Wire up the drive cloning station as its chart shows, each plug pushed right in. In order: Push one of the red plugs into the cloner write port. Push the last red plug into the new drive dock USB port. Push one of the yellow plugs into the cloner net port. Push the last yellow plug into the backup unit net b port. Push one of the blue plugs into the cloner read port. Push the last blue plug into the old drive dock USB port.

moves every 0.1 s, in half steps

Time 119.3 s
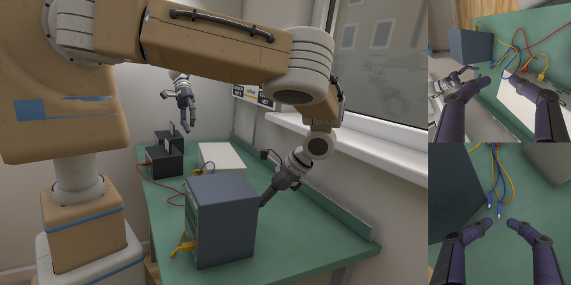C519 R534593395456586527553500585021t500481646i500519647e528502344 L480555452522572435463568563027t500523646i500479646e414495518

R486532501
R484522506
R489514507
R490506505
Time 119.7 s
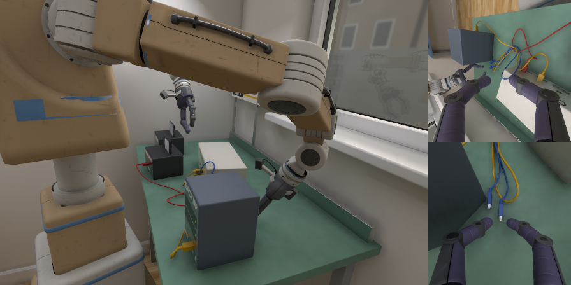C519 R532599395457587526552500585021t500481646i500519647e527506345 L480555452522572435463568563027t500523646i500479646e414495518

hold
hold
hold
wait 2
L496498502
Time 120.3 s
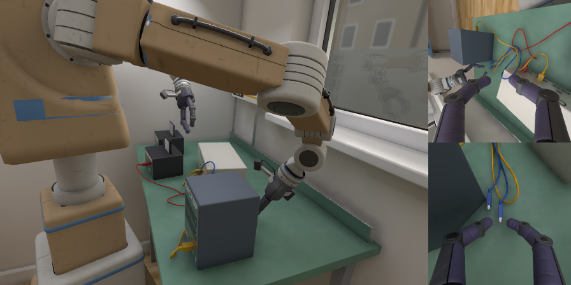C519 R531599396457587526552500585021t500481646i500519647e527506345 L480555452522572434463568563027t500523646i500479646e414495518

hold
hold
hold
R492510505
R487522509
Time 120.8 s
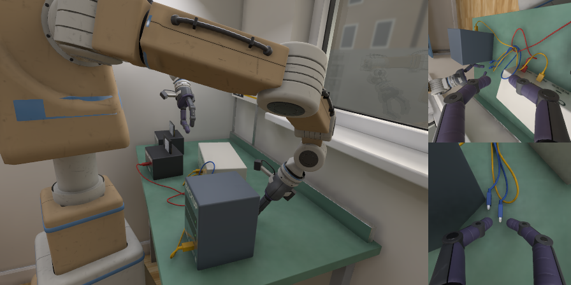C519 R531600396457587526553500585021t500481646i500519647e527507346 L480555452522572435463568563027t500523646i500479646e413495519

R485526511
R485522509
R487516507500500500500
R488514505
